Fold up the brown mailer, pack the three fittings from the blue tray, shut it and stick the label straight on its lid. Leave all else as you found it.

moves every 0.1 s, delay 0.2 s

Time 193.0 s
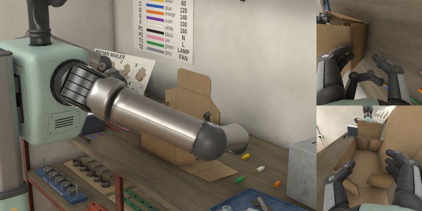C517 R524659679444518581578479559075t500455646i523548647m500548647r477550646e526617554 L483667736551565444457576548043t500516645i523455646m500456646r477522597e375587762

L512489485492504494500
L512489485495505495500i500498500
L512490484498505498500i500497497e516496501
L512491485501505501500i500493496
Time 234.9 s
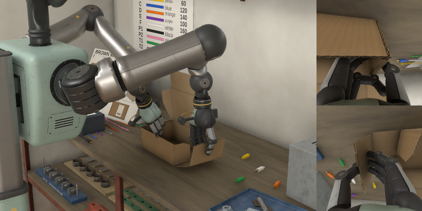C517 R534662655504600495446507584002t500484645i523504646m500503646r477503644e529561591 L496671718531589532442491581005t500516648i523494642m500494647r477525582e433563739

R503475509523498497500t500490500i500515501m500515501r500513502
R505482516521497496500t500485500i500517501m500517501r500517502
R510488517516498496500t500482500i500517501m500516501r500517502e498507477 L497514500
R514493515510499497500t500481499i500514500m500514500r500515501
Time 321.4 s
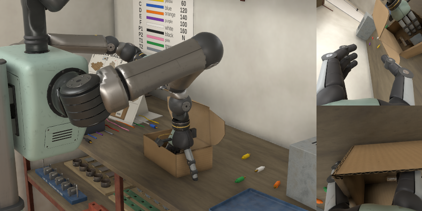C517 R515679654504600505449497586126t500425645i523575646m500574647r477574646e527566590 L510618724568533435441577477059t500539645i523462647m500463647r477463646e385585737

L512509509479497527500
Rm500498501 L512509509479497527500
L512511508480497526500
Rt500503501m500498500 L512513506482497523500
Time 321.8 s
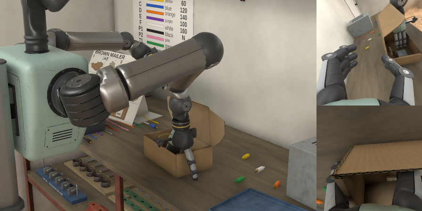C517 R515679654503600505449497586126t500424645i523575647m500574648r477574646e527566589 L515623728556537426418536455059t500539645i523462647m500463647r477463646e404584734

Ri500483505 L511519501486498518500e544511483
L510527494492500511500e533517485
Rt500503501m500499500 L506530489496502505500e523519489
L500527486499504502500e512515494
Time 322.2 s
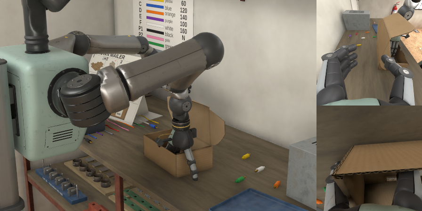C517 R515679654503600505449497586126t500424645i523574647m500573647r477574646e527566589 L519632729548535419414502450059t500539645i523462647m500463647r477463646e422588727

Rm500499500 L492520484500505500500e500509500
L484510482500506499500
Ri500483504 L479504480500506500500
L479501478500505500500
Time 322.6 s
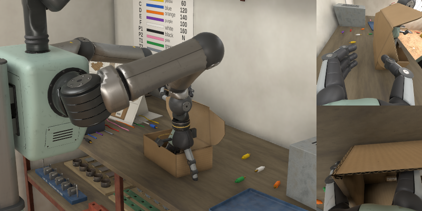C517 R515679654503600505449497586126t500424645i523574647m500573647r477574646e527566589 L518640723542534416411500455059t500539645i523462647m500463647r477463646e423591726

L483500477500503500500
Rm500499500 L488499475t500504501
Rt500504502i500483505m500499500 L496499474t500505501
Rm500500501 L504499474
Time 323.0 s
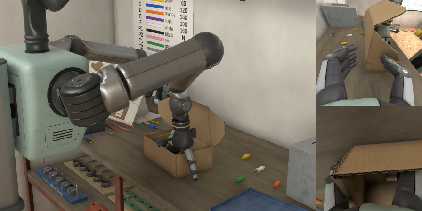C517 R515679654503600505449497586126t500424644i523574646m500573647r477574646e527566590 L509641713537534414408500460056t500536645i523462647m500463647r477463646e411590732

Rm500500501 L508500479t500505500
L506499488t500504500
Ri500483506
hold
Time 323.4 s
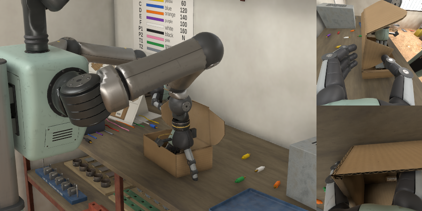C517 R515679654503600505449497586126t500424645i523574646m500574647r477574646e527566590 L511641705537534414408500461061t500541645i523462647m500463647r477463646e410592732

Ri500482506m500499500
Lt500499500
Rm500500499
L501501499
Lt500498500
hold
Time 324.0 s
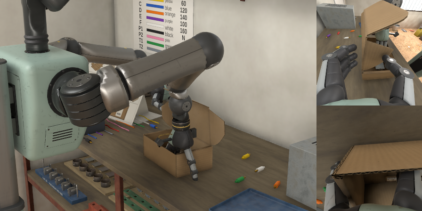C517 R515679654503600505449497586126t500424645i523574647m500574646r477574646e527566589 L511641705537534414408500460062t500542645i523462647m500463647r477463646e410592732

hold
L504500493500499500500t500497500i500503500m500503500r500503500
L509500489500498500500t500493500i500507500m500507500r500506500
L511500487t500490500i500510500m500510500r500510500
L512499488t500488500i500511500m500511500r500511500
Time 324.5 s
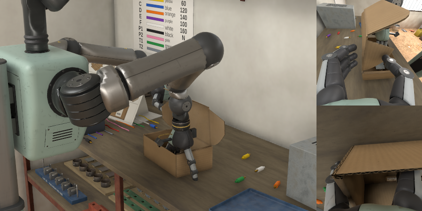C517 R515679654503600505449497586126t500424645i523574647m500574646r477574646e527566589 L512641703538534414408500460059t500541645i523463647m500464647r477464646e410593732

L513500488t500495500i500512500m500512500r500512500
Rt500503502 L513500489t500503500i500512500m500512500r500511500
L510500490i500512500m500512500r500511501
Rm500500501 L509499491t500494499i500500499m500500499r500499500
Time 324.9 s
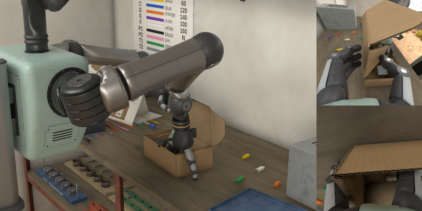C517 R515679654503600505449497586126t500424645i523574647m500574646r477574646e527566590 L517641699538534414409500459039t500533645i523476647m500477647r477476646e414595730

L507499493t500490498i500497499m500498499r500497499
L505499495t500488498i500498499m500498499r500498499
L503500497
Rm500499500 L501500498t500493499m500502500r500502500
